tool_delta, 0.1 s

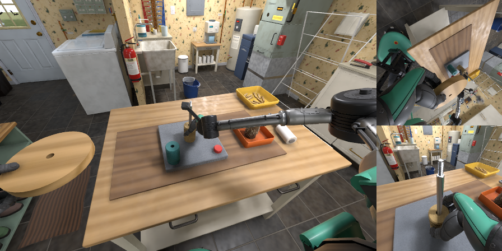R 11 455 483, -50 82 26, 46 0 89, 52, tips 15 12 124, 21 79 125, 4 80 125, -13 75 122, -28 76 109. L -326 254 146, 86 -12 50, -5 -99 -15, 13, tips 16 -32 125, 21 -61 125, 5 -59 125, -13 -56 122, -28 -57 109. Base. Head -19 40. Camera 554, 1 67 74, 100 -1 0

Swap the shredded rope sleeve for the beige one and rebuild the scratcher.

R500500500500500500520t500490500i500513500m500512500r500516500l500514500 L500501500500500500488t500479492i499509497m500508496r500503499l500500500 B500500500 E500500
